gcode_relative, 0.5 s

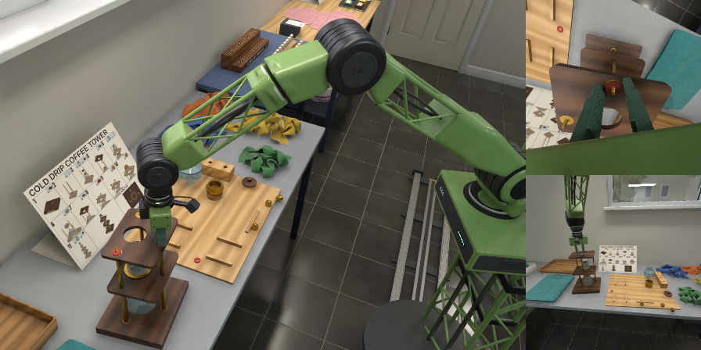R 1002 271 313, 0 0 -100, -27 96 0, 29. Base. Camera 816 1062 1189, -4 -78 -63, -99 -3 10

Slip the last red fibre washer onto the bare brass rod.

G91 G1 X-19.5 Y-56.3 Z36.2 A0.0 B-0.1 C-3.2 S29.4
